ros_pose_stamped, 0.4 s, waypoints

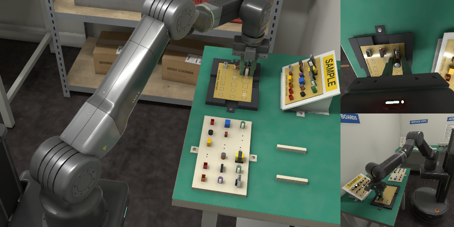R 469 588 18, 0 0 -100, 100 -4 0, 22. Base. Camera 374 -618 960, -9 72 -69, 99 14 1
pose: {position: {x: 0.4687, y: 0.5880, z: 0.0180}, orientation: {x: 0.720, y: 0.694, z: -0.003, w: 0.001}}
gripper: {position: 0.0222}
base: {forward: 0.0000, left: 0.0000, turn_left: 0.000}

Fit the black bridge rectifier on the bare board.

pose: {position: {x: 0.4650, y: 0.5626, z: 0.0545}, orientation: {x: 0.720, y: 0.694, z: -0.002, w: 0.001}}
base: {forward: 0.0001, left: 0.0000, turn_left: 0.000}
